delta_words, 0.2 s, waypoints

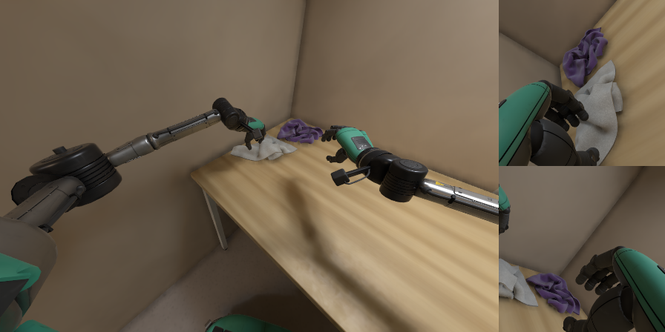R 232 308 415, -9 74 67, -10 -67 73, 44, tips 15 18 124, 21 76 126, 4 76 125, -13 77 121, -27 78 109. L 9 370 541, -3 97 23, -71 14 -69, 36, tips 15 -21 124, 21 -73 125, 4 -73 125, -13 -72 121, -28 -75 109. Base. Head 14 35. Camera 504, -2 67 74, 100 3 0

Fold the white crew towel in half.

R left 1 down 2 away 4 tipaway 0 open 1t500500500i500500500r500500500l500500500 L left 1 down 3 away 3 tipaway 0 close 1t500500500i500500500m500500500r500500500l500500500 B524509538
